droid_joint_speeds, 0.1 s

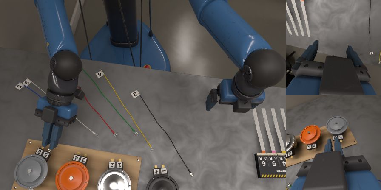R joints -21 11 81 -41 -52 53, 654 -119 76, 79 -25 -56, -31 -95 0, 12. L joints 18 23 88 0 -111 -18, 543 367 114, 0 0 -100, 0 -100 0, 94. Torso joints 761. Camera 773 140 775, -36 -1 -93, -3 100 0

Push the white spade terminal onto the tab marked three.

[0.12, -0.14, 0.41, 0.84, 0.06, -1.08, 0.87, 0.00, 0.01, -0.03, 0.00, 0.01, 0.00, 0.00, 0.000]
